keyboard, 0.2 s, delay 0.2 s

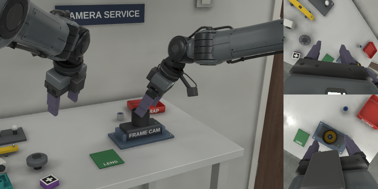R 23 366 937, -46 87 21, 41 0 91, 86. L -200 318 827, -22 88 41, 55 -24 80, 62. Base. Camera 1270, 1 33 94, 100 -2 0

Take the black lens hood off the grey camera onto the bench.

R> a6 f11 w3 x10
